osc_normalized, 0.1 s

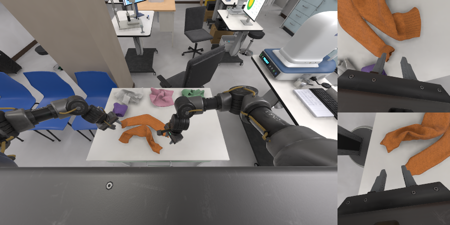R 349 -3 888, -4 23 -97, 85 52 9, 41. L 449 346 871, 18 -15 -97, -63 74 -23, 40. Base. Camera 120 0 1553, 53 0 -85, 0 -100 0

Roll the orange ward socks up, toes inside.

[-0.036, 0.056, -0.005, -0.030, -0.017, 0.008, 0.25, -0.071, -0.026, -0.003, 0.009, 0.026, 0.097, 0.27, 0.000, 0.000, 0.000]
